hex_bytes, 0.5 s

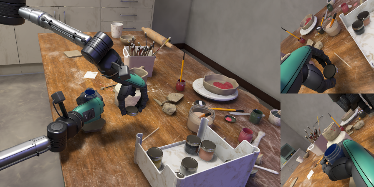R -136 417 726, -29 5 96, 95 -9 29, 0, tips 16 41 122, 24 49 124, 4 46 122, -12 47 122, -27 49 109. L 10 401 623, 0 100 0, -83 0 -55, 35, tips 16 -21 125, 23 -71 126, 6 -70 125, -10 -43 56, -22 -42 51. Camera 506, 4 49 87, 100 -9 0

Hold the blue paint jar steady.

800800800800800800FFF8008008008008008008008008008008008008008008007FF7FEBA18017FF80CCB87EE8057F9800800800800800800800800800800800800
